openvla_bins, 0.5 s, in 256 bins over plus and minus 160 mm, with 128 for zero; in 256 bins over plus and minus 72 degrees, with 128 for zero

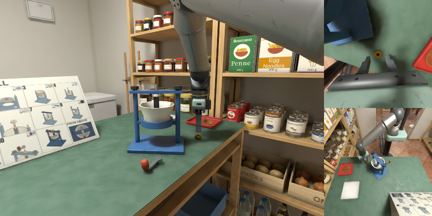R 149 77 710, 2 98 22, 22 -22 95, 45. Base. Camera 292, -2 -97 -22

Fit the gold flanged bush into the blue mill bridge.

129 137 130 128 127 128 104 128 128 128
